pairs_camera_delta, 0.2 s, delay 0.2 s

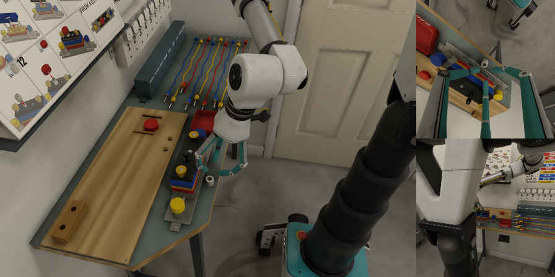R 16 71 742, -22 63 75, -9 75 -65, 33, tips 0 -23 200, 20 11 199, -20 12 200. Base. Camera 663, -3 -69 -72

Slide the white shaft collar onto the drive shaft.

position x=-10 y=+17 z=+34 rotation rx=+4.7 ry=-15.1 rz=-16.4 grip=+1 thumb thumb_x=+0 thumb_y=+0 thumb_z=+0 index index_x=+0 index_y=+0 index_z=+0 middle middle_x=+0 middle_y=+0 middle_z=+0 | base forward=+0 left=+0 turn_left=+0.0
